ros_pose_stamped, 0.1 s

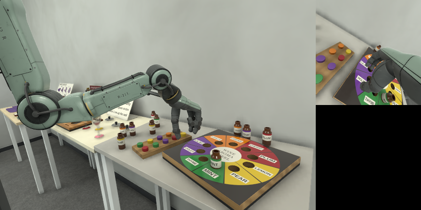R 395 -393 106, 0 0 -100, 79 -61 0, 59, tips 19 17 149, 31 95 150, 8 95 150, -14 49 79. Base. Camera -243 -503 384, 92 31 -24, 30 -95 -8
pose: {position: {x: 0.3947, y: -0.3932, z: 0.1056}, orientation: {x: 0.897, y: 0.443, z: -0.003, w: 0.001}}
gripper: {position: 0.0585}
thumb: {thumb_x: 0.0194, thumb_y: 0.0170, thumb_z: 0.1490}
index: {index_x: 0.0312, index_y: 0.0947, index_z: 0.1504}
middle: {middle_x: 0.0081, middle_y: 0.0945, middle_z: 0.1500}
ring: {ring_x: -0.0136, ring_y: 0.0486, ring_z: 0.0795}
base: {forward: 0.0000, left: 0.0000, turn_left: 0.000}

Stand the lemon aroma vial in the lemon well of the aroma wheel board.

pose: {position: {x: 0.4307, y: -0.3546, z: 0.1078}, orientation: {x: 0.889, y: 0.459, z: 0.001, w: 0.000}}
gripper: {position: 0.0587}
thumb: {thumb_x: 0.0195, thumb_y: 0.0163, thumb_z: 0.1490}
index: {index_x: 0.0312, index_y: 0.0942, index_z: 0.1504}
middle: {middle_x: 0.0081, middle_y: 0.0938, middle_z: 0.1499}
ring: {ring_x: -0.0135, ring_y: 0.0483, ring_z: 0.0792}
